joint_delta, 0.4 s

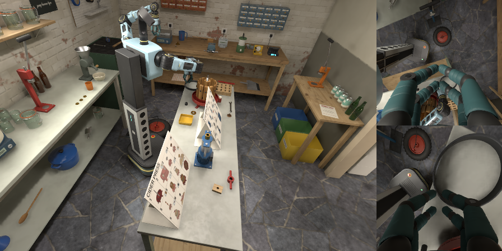R joints 72 22 -91 80 -103 79 -87, 493 -64 84, -2 2 -100, 83 -55 -3, 9, tips 19 -13 131, 19 13 132, -19 13 131, -19 -13 131. L joints 136 60 -97 107 -57 113 68, 375 258 478, 0 0 -100, 96 27 0, 0, tips 19 5 130, 19 -8 131, -19 -6 130, -19 7 130. Torso joints 813. Base. Camera -816 -1237 1022, 57 49 -66, 69 -73 6

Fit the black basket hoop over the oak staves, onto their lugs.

R480545559407532474786491t500508500i500491500m500493500r500507500 L397459446588386324573500t500498499i500504498m500504499r500497498 B500500500
